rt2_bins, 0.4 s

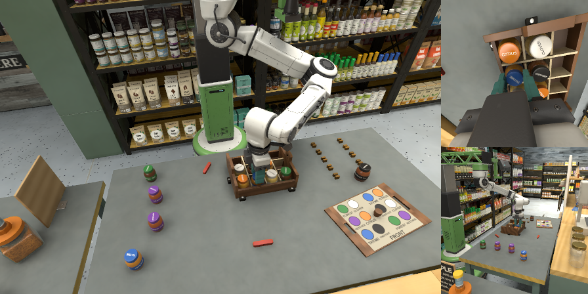R 688 32 69, 0 0 -100, -100 0 0, 36. Base. Camera 1214 -148 689, -75 9 -66, 17 98 -7

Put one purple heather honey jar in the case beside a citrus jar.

0 128 127 133 128 128 128 120 128 128 128
